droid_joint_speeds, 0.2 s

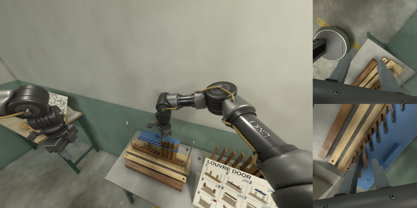R joints 96 8 -114 79 -68 10 52, 572 -97 273, 0 0 -100, 94 34 0, 28. L joints 117 49 -119 118 -75 12 -119, 460 351 384, 0 0 -100, 100 -9 0, 52. Torso joints 948. Base. Camera 139 -9 842, 82 -9 -56, -11 -99 0

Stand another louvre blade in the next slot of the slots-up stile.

[0.28, 0.44, -0.05, 0.50, 0.00, 0.06, -0.75, 0.75, 0.00, -0.02, 0.01, 0.00, 0.00, 0.00, 0.02, 0.53, 0.000, 0.000, 0.000, 0.00]
